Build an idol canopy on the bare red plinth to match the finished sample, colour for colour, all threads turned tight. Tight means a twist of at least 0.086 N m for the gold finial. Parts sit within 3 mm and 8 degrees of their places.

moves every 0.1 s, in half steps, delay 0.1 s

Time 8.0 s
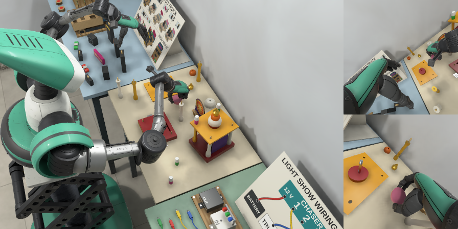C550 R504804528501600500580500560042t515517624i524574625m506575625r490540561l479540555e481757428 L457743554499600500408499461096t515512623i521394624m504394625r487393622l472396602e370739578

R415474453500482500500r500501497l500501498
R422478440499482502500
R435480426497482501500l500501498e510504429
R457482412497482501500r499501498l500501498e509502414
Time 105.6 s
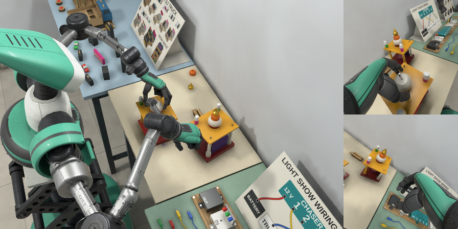C550 R512747422499600499592501539025t514527625i524567625m506567625r490541566l479539559e455729341 L483774492498591458401502511060t515491625i524415626m507415625r490459562l478460557e398737573

L502498501
Lr500500502
L500488500r500500502l501500501
L500472500
L501472515500492500500
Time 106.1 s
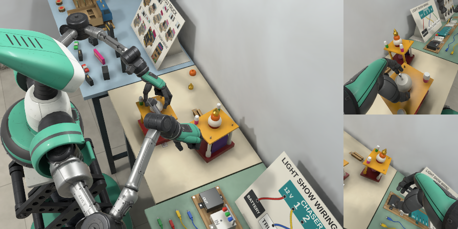C550 R512747422499600499592501539025t514527625i524567625m506567625r490541566l479539559e455729341 L484773492498591458401502511060t515491625i524415626m507415625r490459564l478460558e398736573

L504488542501480503500r500501501l500501501
L509508571501466503500
L511526593500456500500
L512534604500450500500
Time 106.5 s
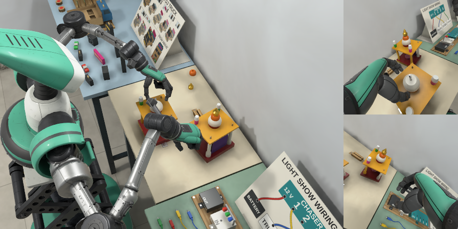C550 R512747422499600499592501539025t514527625i524567625m506567625r490541566l479539559e455729341 L485771501503591458400501496060t515491625i524415626m507415625r490460566l478461559e394735575

L513534607501448503500
L516534603501448503500e470502506
L519536602501448503500e482504502
L525536602501448503500e496508501
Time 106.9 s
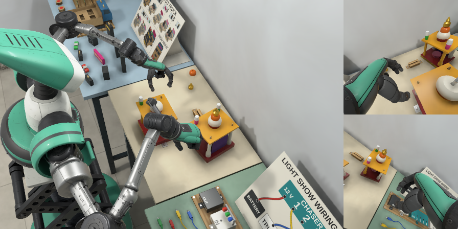C550 R512747422499600499592501539025t514527625i524567625m506567625r490541566l479539559e455729341 L488778524517591462409500459060t515491625i524415626m507415625r490460566l478461560e384737577

L532538601501448503500e511508498
L542538596502448501500
L552536591502448501500
L559536585501448503500
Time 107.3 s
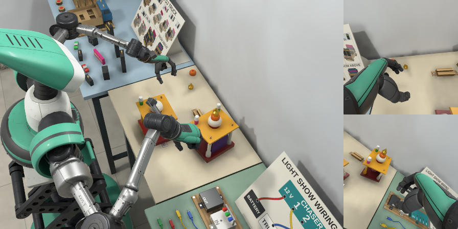C550 R512747422499600499592501539025t514527625i524567625m506567625r490541566l479539559e455729341 L495786546529592472431499427060t515491625i524415626m507415625r490460566l478461560e386739577

L565534581503448503500
L568536577504448501500e584514468
L570536576502446501500e589512460
L570532572502448501500e590514449
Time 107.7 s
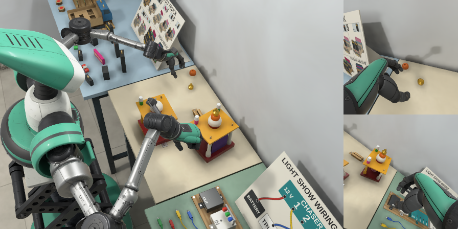C550 R512747422499600499592501539025t514527625i524567625m506567625r490541566l479539559e455729341 L509795565535592485464499407060t515491625i524415626m507415625r490460566l478461560e401743572

L567532567502454501500e594516438
L555528554502462501500
L538524537502472501500
L520518520502484501500
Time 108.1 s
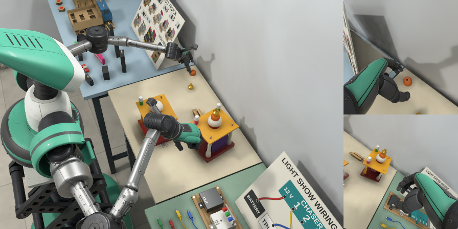C550 R512747422499600499592501539025t514527625i524567625m506567625r490541566l479539559e455729341 L523802581537593498498499400060t515491625i524415626m507415625r490460566l478461560e420746560

L509508505
hold
L501500498
hold
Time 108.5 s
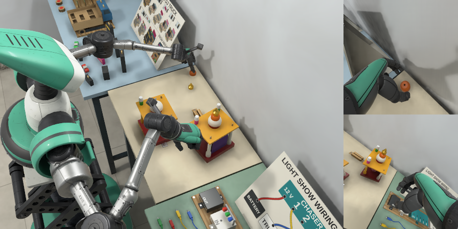C550 R512747422499600499592501539025t514527625i524567625m506567625r490541566l479539559e455729341 L525805584536593501505500400060t515491625i524415626m507415625r490460566l478461560e424747555

L500512500t500496500i499505500m500505500
L498536499501498498500
L498548499m500505500
L500542500t500496500i500504500m500505500
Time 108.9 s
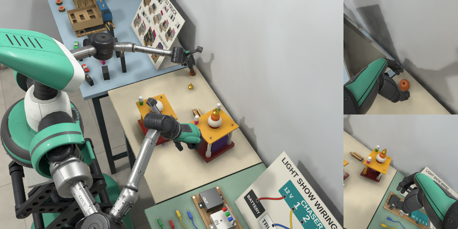C550 R512747422499600499592501539025t514527625i524567625m506567625r490541566l479539559e455729341 L525810583537593502506500400053t515488625i523419626m507419625r490460566l478461560e425749554

L500528500
L501512498t500501500i501500500m499500500
Lt500496499i500503499m500502500l501500499
Lt501491499i500505500m500504500r500500497l501499498
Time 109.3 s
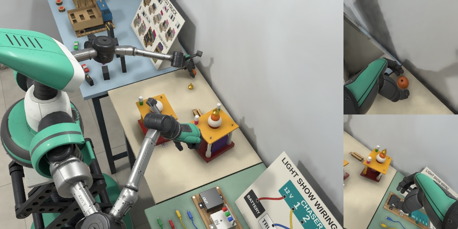C550 R512747422499600499592501539025t514527625i524567625m506567625r490541566l479539559e455729341 L525814583537593502506500400049t515486625i524422626m506422625r490460566l478461560e425751552

Lt501488498i499507499m500506499l501500497
L498504499t501490499m499506500r500500497l501500497
L496506499t499505501i500497500m499499501r500500502l500500502
Lt499508501m499496501r500500502l500500502
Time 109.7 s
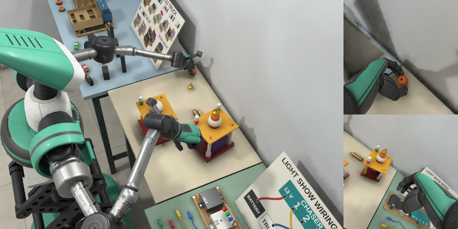C550 R512747422499600499592501539025t514527625i524567625m506567625r490541566l479539559e455729341 L525815584537593502506500400032t516475623i523428625m507427624r490460563l479461557e425752552

L496506499m499495501
Lr500500501l500500501
Lm499496502r500500501
hold
Lt500495500i500505500m500503501
Lm500504501
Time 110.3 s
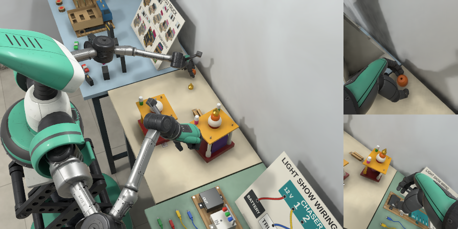C550 R512747422499600499592501539025t514527625i524567625m506567625r490541566l479539559e455729341 L525815583538593502505500400044t515483624i524424625m506424625r490460566l479461559e425752553

Lt500495500
Lt500496500i500505500m499505500
Lt500496500m499505500
Li500504500
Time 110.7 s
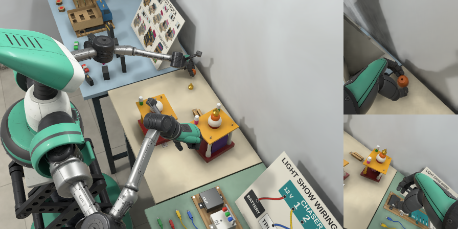C550 R512747422499600499592501539025t514527625i524567625m506567625r490541566l479539559e455729341 L525815584538593503506501400034t515478624i524429625m507427625r490460566l479461559e425752553

Lt500501500i501500500m499505500
hold
Li500499500m499505500
hold
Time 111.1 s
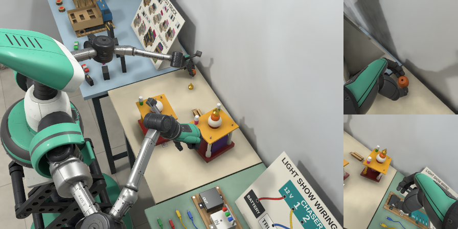C550 R512747422499600499592501539025t514527625i524567625m506567625r490541566l479539559e455729341 L525814584537593503506501400032t515478624i524431625m507430625r490460566l479461559e425752553

Lm500505500
Lt500496500i500502500m500501500
Lt501491499i499504499m500503499r500500498l500500498
Lt501487498i499506499m499504499r500500497l501500497
L496498492497504501500t501489498m499506499
L492484482497510501500t500489498i500506499r500500497l501499497
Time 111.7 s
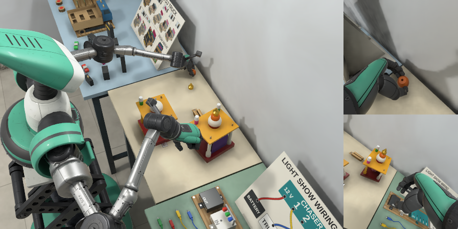C550 R512747422499600499592501539025t514527625i524567625m506567625r490541566l479539559e455729341 L525815584537593503506501400029t515476624i523432625m507431625r490460564l479461558e425752553

L485466465500520500500m500508498r500500497e464480540
L473452444500532500500t500490498m500507498l500500498e447474553
L462446427498542499500t501493498i499504499m500504499r500500497l500500498e440474555
L459440417498546499500i499504500m500503500l500500498
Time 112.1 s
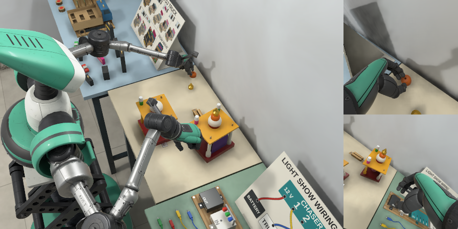C550 R512747422499600499592501539025t514527625i524567625m506567625r490541566l479539559e455729341 L522808576537593497491500400013t515466623i523437624m506438624r490460561l479460555e418748561

L461442418500546500500t499502502i500501501m500501502r500500506l500500505
L476466449499530502500t499504503i501500502m500502502l500501506
L493488485t499503502i501502501m500503501
Lt500497501i500504500m500505500
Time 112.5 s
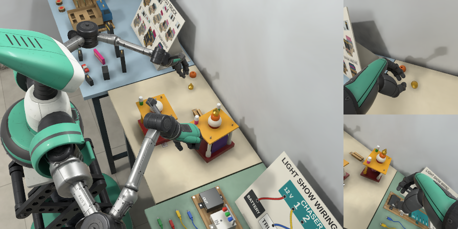C550 R512747422499600499592501539025t514527625i524567625m506567625r490541566l479539559e455729341 L514798560535593486463500407011t515466624i523439625m506440625r490460564l479461558e407744569

Lt500495500i500506500m500505500
Li500505500m500505500
Lt500495500i500505500m500505500
L501500503t500502500i500499500m500496500
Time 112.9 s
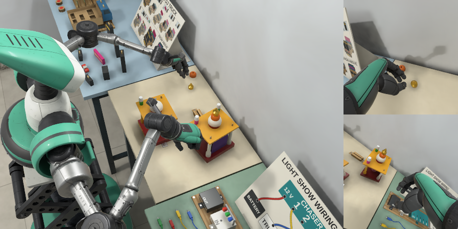C550 R512747422499600499592501539025t514527625i524567625m506567625r490541566l479539559e455729341 L514798560534593485462499408002t515463624i524445626m506445625r490460566l479461560e407744569

L511506517501492504500t500508500i500490500m500489500
L523510536503484510500t500515500i500484501m500483500
L531512549504480512500t500518500i500481500m500482500
L535516555503478514500t500515500i500485500m500486500
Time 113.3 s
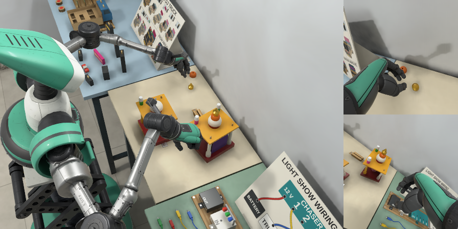C550 R512747422499600499592501539025t514527625i524567625m506567625r490541566l479539559e455729341 L517799564532594488467499406015t515468624i524438626m506437625r490460566l479461560e410744567

L535516555505478515500i500491499
L532514552506478513500
L523514538503482510500
L515516524502488507500
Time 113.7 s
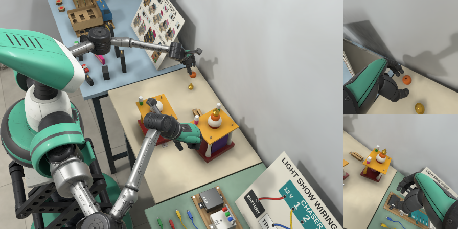C550 R512747422499600499592501539025t514527625i524567625m506567625r490541566l479539559e455729341 L524802576523597495483499401044t515483624i524424625m506424625r490460566l479461560e423745557

L506512513
hold
hold
hold
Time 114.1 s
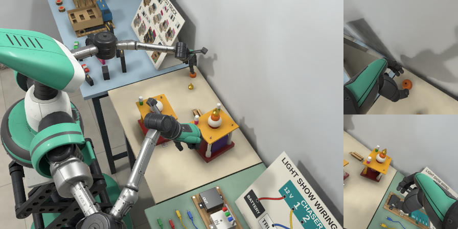C550 R512747422499600499592501539025t514527625i524567625m506567625r490541566l479539559e455729341 L526805580520598497488499401045t515483624i524423625m506423625r490460566l479461560e428745552

L500500500
hold
L500510500
L500534500
L499548502
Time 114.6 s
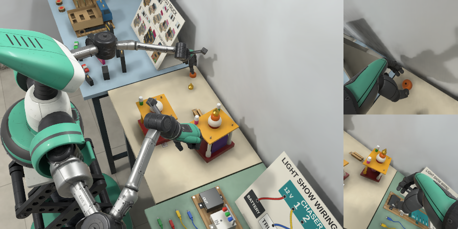C550 R512747422499600499592501539025t514527625i524567625m506567625r490541566l479539559e455729341 L526806580520598497488499401045t515483624i524423625m506423625r490460566l479461560e428746551

L499544502502500501500
L500530500
L500514500
hold
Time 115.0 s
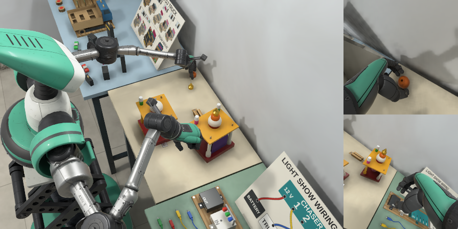C550 R512747422499600499592501539025t514527625i524567625m506567625r490541566l479539559e455729341 L525815580519598498488500401044t515483624i524423625m506424625r490460566l479461560e429750549

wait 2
L498504499m500499501
L498506499
hold
Lm500498501
hold
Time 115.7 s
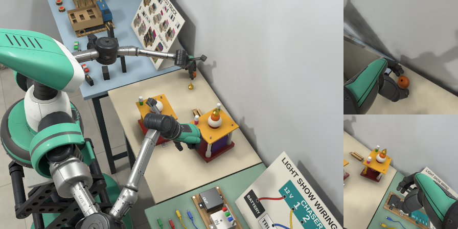C550 R512747422499600499592501539025t514527625i524567625m506567625r490541566l479539559e455729341 L525815580520598498488501401045t515484624i524423625m507424625r490460566l479461560e429750549

L498506499
hold
Lt500497500i500503500m500502501
Lt500495500i500505500m500504501
Lt500495500
Lt500495500i500505500m499505500
Lt500495500i500505500m499506500
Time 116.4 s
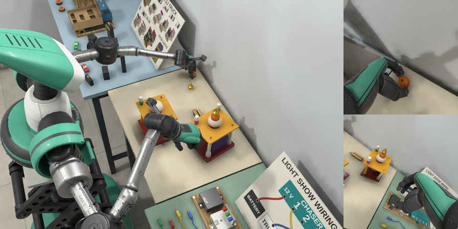C550 R512747422499600499592501539025t514527625i524567625m506567625r490541566l479539559e455729341 L525815580520598499488501401038t515480625i524427625m507425625r490460566l479461560e429750549

Li500505500
Lt500499500i500502500m500505500
Lt500501500i500499500m500505500
Lm500505500
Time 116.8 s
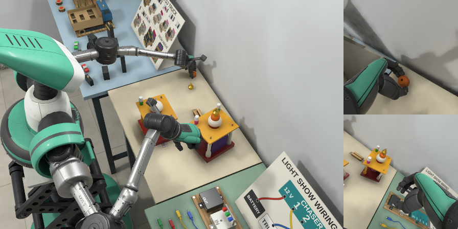C550 R512747422499600499592501539025t514527625i524567625m506567625r490541566l479539559e455729341 L525815580520598499488501401032t515477625i524431626m507429625r490460566l479461560e429750549

Lm500505500
hold
Lm499502500
Lt500494499i500503500r500500499
